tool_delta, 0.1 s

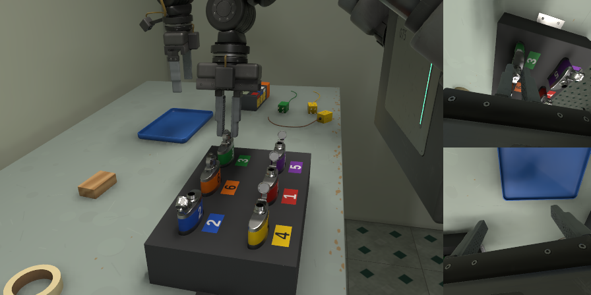R -104 242 926, 0 100 0, 13 0 99, 110. L 1 270 661, -7 97 -25, 97 1 -24, 15. Camera 396, -2 42 91, 100 4 0

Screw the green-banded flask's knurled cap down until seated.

R500500500 L498504501516500563495
